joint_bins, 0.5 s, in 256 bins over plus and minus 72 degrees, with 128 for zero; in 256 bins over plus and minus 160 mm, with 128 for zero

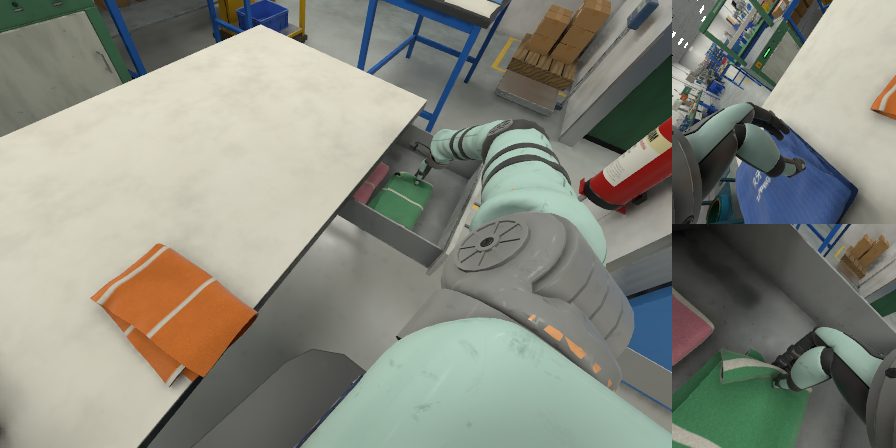R joints 40 78 -88 42 133 -29 50, 367 -727 670, 7 29 -95, 25 -93 -27, 4, tips 5 26 105, 19 42 105, 1 44 108. L joints 51 74 -18 139 104 -119 105, 430 239 1002, 0 0 -100, -100 0 0, 40, tips 13 -13 104, 18 -65 105, 3 -66 105. Torso joints 200. Base. Head -43 49. Camera 140 -54 1308, 34 -45 -83, -67 -73 12

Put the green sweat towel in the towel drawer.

129 127 126 127 124 132 130 147 128 98 131 128 153 130 128 149 128 128 128 128 128 128 128 128 126 128 128 128 128 128 128 128 128 128 128 128 128 128 128 128
